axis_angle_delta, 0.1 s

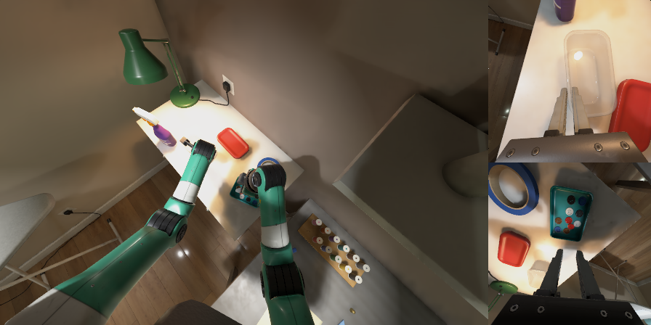R 375 91 128, -1 34 -94, -100 -5 -1, 26. L 437 313 48, 14 36 -92, 99 -10 12, 9. Base. Camera 251 22 737, 33 14 -93, 40 -92 0

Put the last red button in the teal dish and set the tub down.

left position: 0.0 0.0 0.0; rotation: -0.96 -0.26 -0.10 0.2; gripper: 2.3
base: 0.0 0.0 0.0
